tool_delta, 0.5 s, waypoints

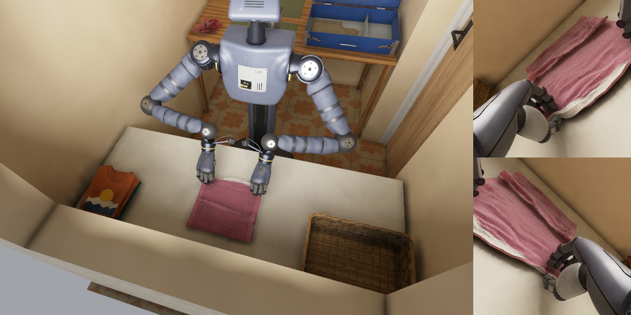R -176 1096 643, -1 100 -9, -18 -9 -98, 18, tips 17 35 121, 21 67 125, 4 71 124, -13 69 122, -27 71 109. L 26 1096 587, -4 100 -9, 38 9 92, 17, tips 17 -37 121, 21 -67 125, 4 -71 125, -13 -70 122, -28 -72 110. Base. Camera 1110, -5 82 56, 100 6 0

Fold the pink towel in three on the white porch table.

R499503502500500500482t500508498i499491498m500492499r500492500l500492500 L499497502500500500487t500494499i500508499m500506500r500508500l500508500 B500500500
